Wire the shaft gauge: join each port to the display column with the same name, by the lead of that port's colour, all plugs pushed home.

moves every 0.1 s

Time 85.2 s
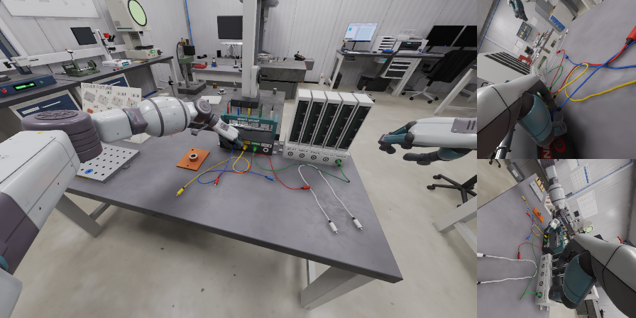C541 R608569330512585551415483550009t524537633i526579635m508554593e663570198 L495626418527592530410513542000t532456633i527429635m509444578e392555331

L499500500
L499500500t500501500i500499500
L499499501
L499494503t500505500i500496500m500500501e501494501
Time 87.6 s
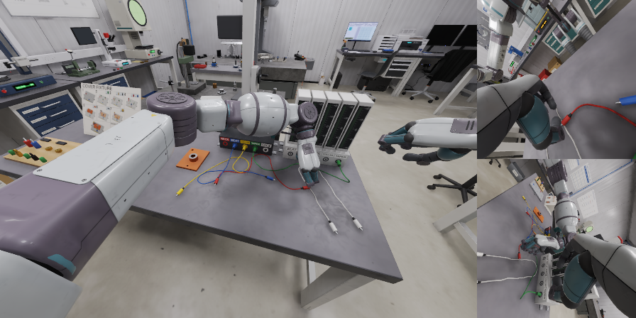C541 R608569330512585551415483550009t524537633i526579635m508554593e663570198 L570622353530595495505504600009t524463633i526421635m509446593e457549343

L507522495
L501509499501501500500
hold
hold
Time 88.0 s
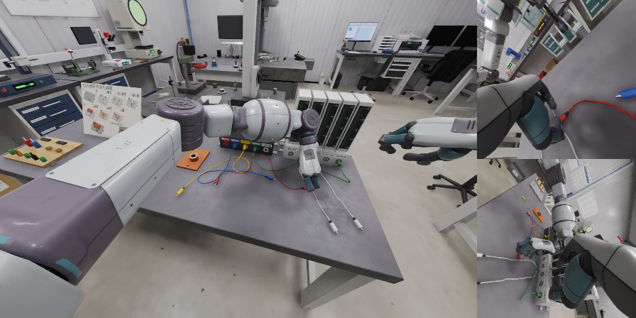C541 R608569330512585551415483550009t524537633i526579635m508554593e663570198 L571626353530595495507503600009t524463633i526421635m509446593e462552342

hold
L499506499500498500500
L497512498500497500500
L497515499
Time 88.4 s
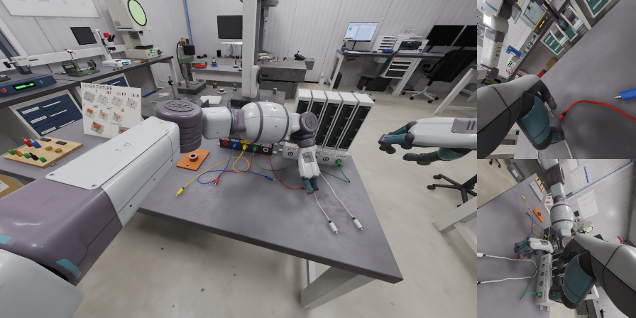C541 R608569330512585551415483550009t524537633i526579635m508554593e663570198 L571628352530595496504503600009t524463633i526421635m509446593e461554342

L499514500
L500513500e502504499
L501511500
hold
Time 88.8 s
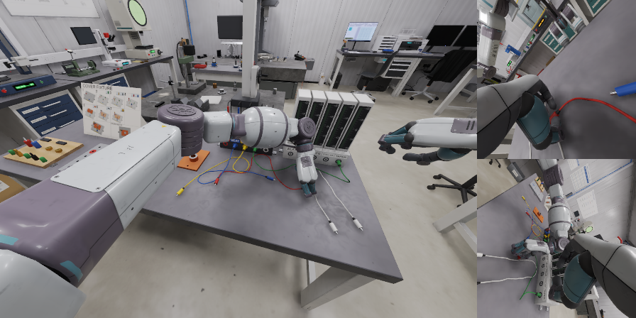C541 R608569331512585551415483550009t524537633i526579635m508554593e663570198 L571634352530595496504503600009t524463633i526421634m509446593e461556342

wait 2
L500503501t500500501
Li500500501
Lt500496501i500504501
hold
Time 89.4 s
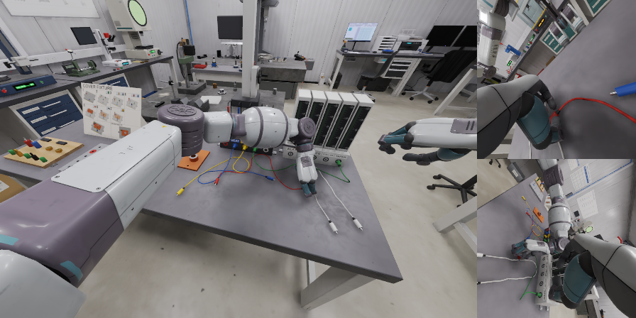C541 R608569331512585551415483550009t524537633i526579635m508554593e663570198 L571634353530595496504503600008t524462633i526422635m509446593e461556342

L500504500t500496500i500504501
Lt500497500i500504501
Li500504501
Lt500497500i500504501
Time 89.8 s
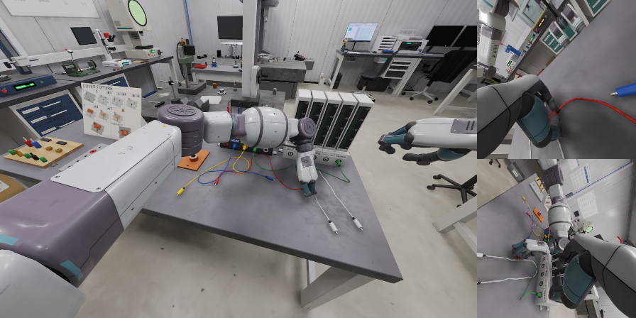C541 R608569331512585551415483550009t524537633i526579635m508554593e663570198 L571634352530595496504503600002t524458633i527426635m509446593e461556342

Lt501497498i501503499
Lt502487493i502512494m500500497
Lt503479487i504520488m500501496
L500502501t504477486i505521487
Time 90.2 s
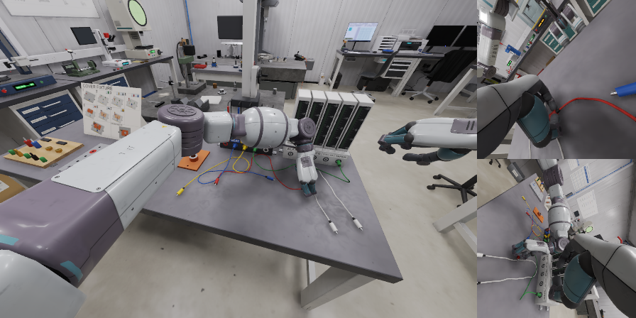C541 R608569331512585551415483550009t524537633i526579635m508554593e663570198 L571634352530595496504503600000t524456632i527428634m509446590e461556342

L499495501t504476487i505523487m500500496
L498486502500499499500m500500496
L494473504501496499500t505478488i505521487m500500496e485484504
L487464506502493499500t504482490i504518489m500500496e474477505
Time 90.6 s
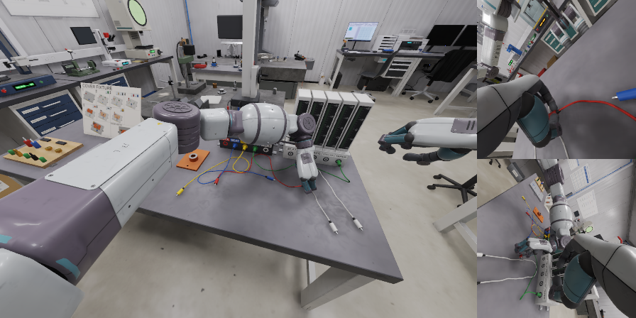C541 R608569330512585551415483550009t524537633i526579635m508554593e663570197 L569628353530595497501503600000t523455632i527429635m509446585e458553342

L476458510504487496500t504486493i503515492m500500496e452473505
L464460516508481493500t503489495i502511494m500500496e430472502
L455469520512478491500t504486493i503514492m500500496e417474496
L451479521515477490500t504482490i504517489m500499497e415478489
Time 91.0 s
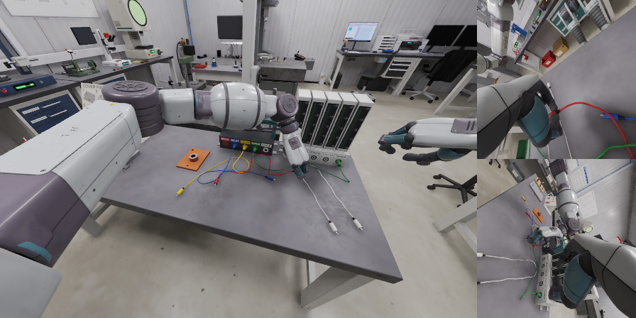C541 R608569330512585551415482549009t524537633i526579635m508554593e663570197 L556612361536592518475491597000t523455632i527429635m509446581e431541343

L449488522517476491500t504480489i504520488e419480483
L448493524517476493500t505478487i505522485m500498499e428479479
L447497525513477496500t505476487i505523485e440482478
L447499527508478498500e452484479
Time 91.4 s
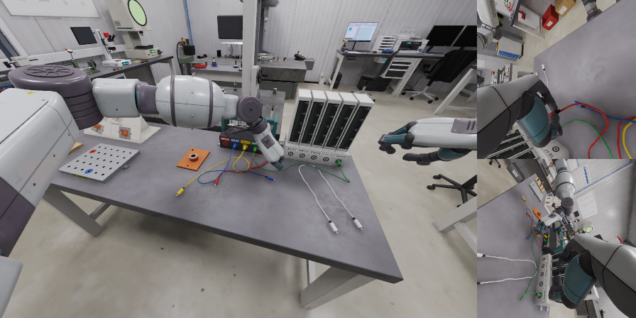C541 R608569330512585551415482549009t524537633i526579635m508554593e663570197 L536607371534581548445475580000t523455632i527429635m509444579e400532335

L448501529502479499500e461490481
L448503530496480500500e467498483
L448503532489482500500e472504485
L448504532484483499500t505480489i504520487e476510487
